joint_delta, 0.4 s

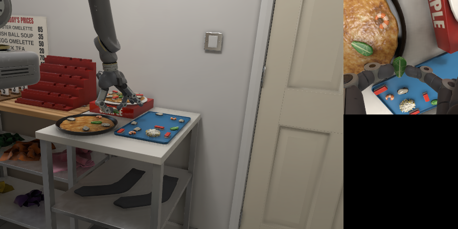R joints 10 42 7 117 -33 18 40, 565 -45 66, 13 -5 -99, 91 -38 15, 19, tips 0 -24 158, 30 113 166, 0 18 160, -30 114 166. Torso joints 861. Base. Camera -378 -673 379, 90 35 -27, 38 -92 6

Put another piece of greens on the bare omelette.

R329498421577541416646485t500502499i500500500m500497499r500504496 B500500500
